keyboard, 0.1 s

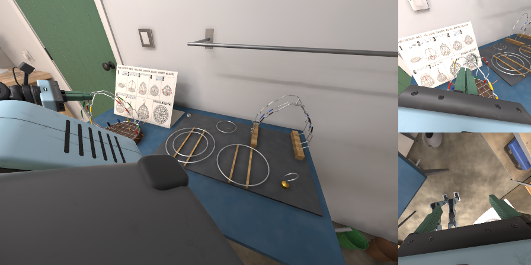R 411 191 -224, -1 100 0, 58 0 -82, 110. L -432 223 486, 67 33 67, 58 32 -75, 1. Base. Head 54 40. Camera 466, 0 64 77, 100 0 0

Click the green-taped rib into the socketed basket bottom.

L> r8 i1 l1 x1
